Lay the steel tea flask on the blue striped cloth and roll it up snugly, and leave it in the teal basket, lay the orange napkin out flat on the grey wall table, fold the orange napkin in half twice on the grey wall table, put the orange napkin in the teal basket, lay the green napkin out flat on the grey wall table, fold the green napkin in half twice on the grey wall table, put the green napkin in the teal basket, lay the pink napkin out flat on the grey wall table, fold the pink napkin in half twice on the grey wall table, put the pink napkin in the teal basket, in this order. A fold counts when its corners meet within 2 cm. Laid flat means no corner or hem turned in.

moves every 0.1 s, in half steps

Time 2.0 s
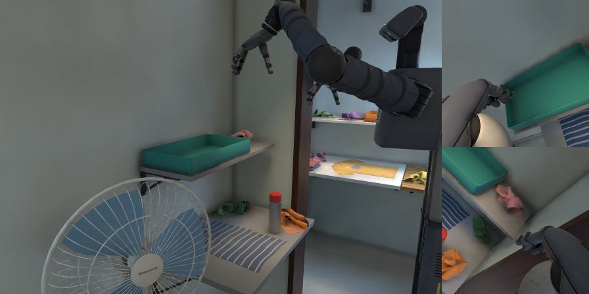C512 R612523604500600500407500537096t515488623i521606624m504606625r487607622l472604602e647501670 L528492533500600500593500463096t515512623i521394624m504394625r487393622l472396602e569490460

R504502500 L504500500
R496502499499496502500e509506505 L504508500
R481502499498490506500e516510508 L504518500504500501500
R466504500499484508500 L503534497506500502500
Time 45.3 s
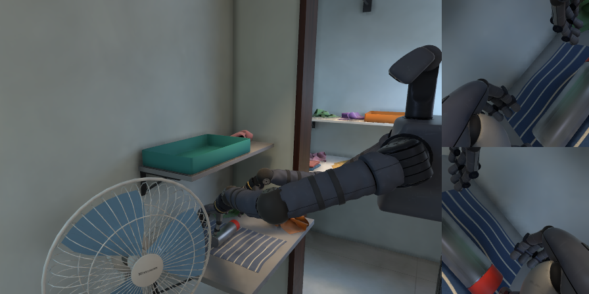C512 R513643581486599509404484525042t515521624i521576625m504578625r488578622l473585610e623604578 L489643544485598510562517423047t515484625i521422625m504422625r487422621l473420610e536579446

Rt500495501i500502500m500499500l499497500 L500500500
Rl500499500
Rm500501501 Le507520498
L502498501e515538495
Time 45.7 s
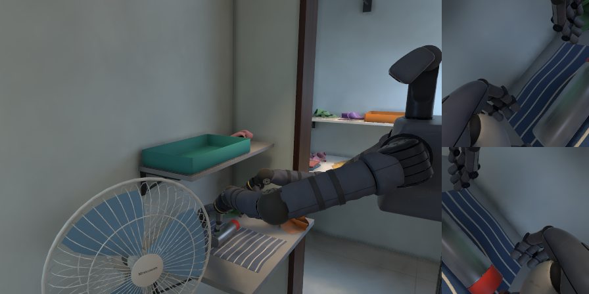C512 R513643581486599509405484525046t515516624i521578625m504577625r488578622l472581609e624604578 L489643544485598510562517423047t515484625i521422625m504422625r487422621l473420610e536581446

L502500501e520546497
Le523546501
Le525546503
Le526544506
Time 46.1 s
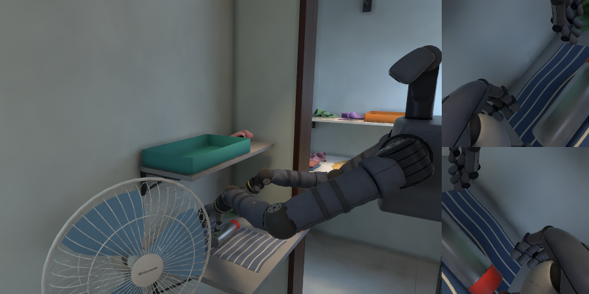C512 R513643581486599509405484525047t515516624i521578625m504578625r488578622l472580609e624605578 L489643544486598510562517423047t515484625i521422625m504422625r487422621l473420610e541591446

Le529544509
Le532544512
Le532542517
Le533540519
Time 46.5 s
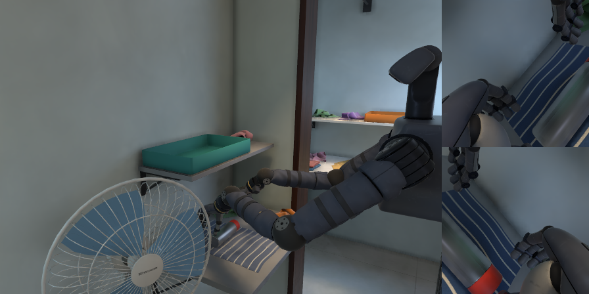C512 R513643581486599509405484525047t515516624i521578625m504578625r488578622l472580609e624604578 L489643544486599510562517423047t515484625i521422625m504422625r487422621l473420610e548600449

Le534538522
Le536536525
Le535532526
L500500500
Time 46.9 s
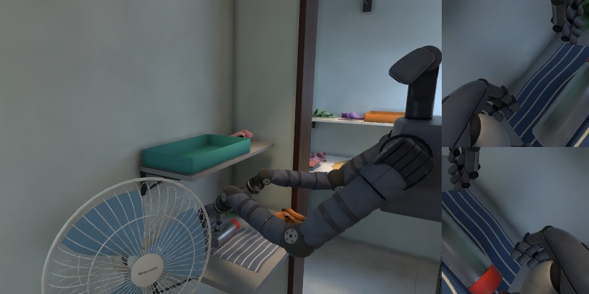C512 R513643581486599509405484525047t515516624i521578625m504578625r488578622l472580609e624605578 L489643544486598510562517423047t515484625i521422625m504422625r487422621l473420610e555608454

hold
hold
hold
B505500500
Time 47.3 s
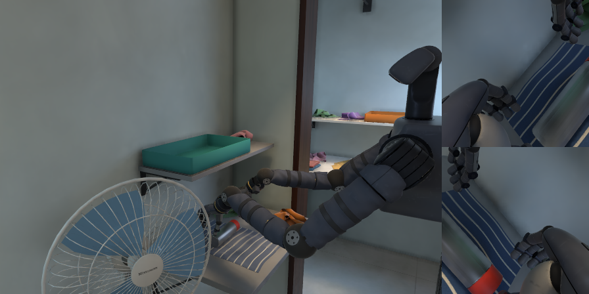C512 R513643581486599509405484525047t515516624i521578625m504578625r488578622l472580609e624605578 L489643544486598510562517423047t515484625i521422625m504422625r487422621l473420610e556609455

B518500500
B533500500
B543500500
B546500500
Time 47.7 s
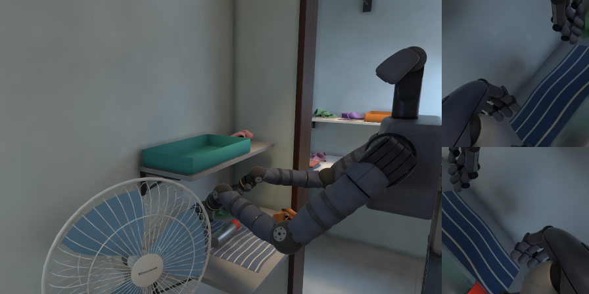C512 R503642587485598509405483525047t515516624i521578625m504578625r488578622l472580609e613605585 L478643550485598510562517423047t515484625i521422625m504422625r487422621l473420610e545609461

B540500499
B527500499
B511500500
hold
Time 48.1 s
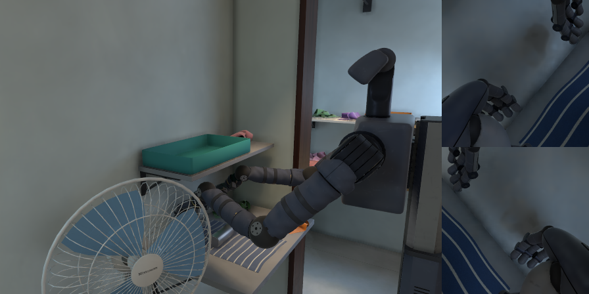C512 R491644595486599509404484525047t515516624i521578625m504578625r488578622l472580609e602605591 L467644558486599509562516423047t515484625i521422625m504422625r487422621l473420610e534609468

hold
hold
hold
hold
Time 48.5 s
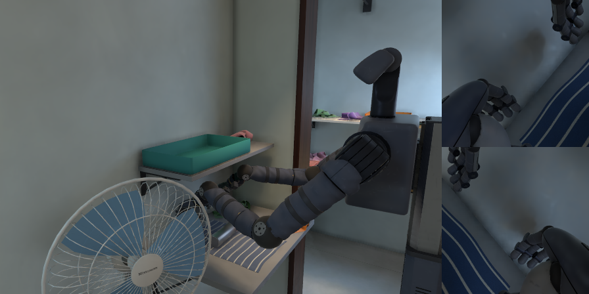C512 R492643594486599509405484525047t515516624i521578625m504578625r488578622l472580609e603605591 L468643557485598510562517423047t515484625i521422625m504422625r487422621l473420610e534609468

hold
hold
R500504500499500497500t500501500r500498500l500499500 L500504500499500497500t500499500i500501500r500501500l500501500
R496516505496500494500t500507499i500497500m500498499r500496500l500496500 L494516504496500494500t500493499i500504500m500501500r500504500l500504500
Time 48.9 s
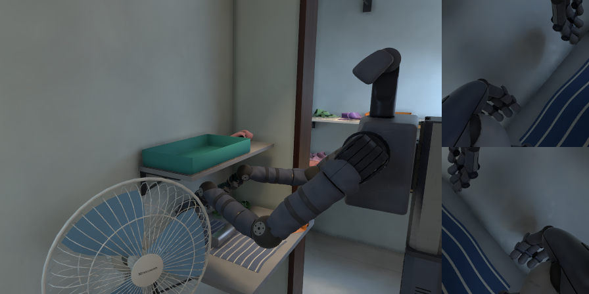C512 R492643594486599509404485525047t515516624i521578625m504578625r488578622l472580609e602604591 L468643557486599509562516423047t515484625i521422625m504422625r487422621l473420610e534608468

R493526506495500492500t500504500m500496500r500497500l500497500 L489526506495500492500t500497500m500503500r500503500l500502500
R493532506493500491500t500505500m500498500r500495500l500495500 L491530507493500491500t500494499i500503499m500502500r500505500l500505500
R494532504493500491500t501514497i500493499m500496499 L494532504493500491500t501485497i500508498m500505499
R495532502494500489500t500503500i500496500m500495500r500496500l500496500 L495532502494500489500t500497500i500504500m500505500r500504500
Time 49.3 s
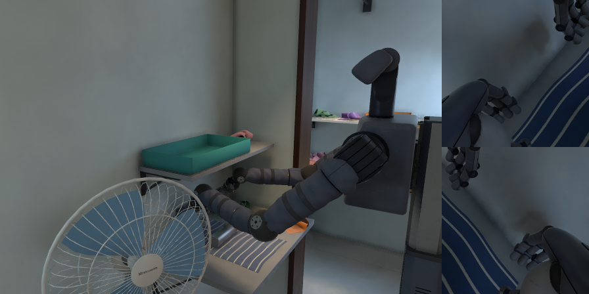C512 R491650595493600504404493526035t516524624i521574625m504574625r488573622l472575609e598602589 L466650558493600504563508423034t515475623i521428624m504425625r487427621l473425610e533606473

R497534503495500492500t500498500i500499500m500499500 L496534500493500491500r500502500l500502500
R499532502496500494500t500500501i500499500m500499500 L497532501494500493500t500502501i500499501m500500501
R499526502498500495500t499498500i500499500m500498500 L499526502t500502500m500501500
R500518500t500502500m500499500 L500516500499500497500t500497500i500502500
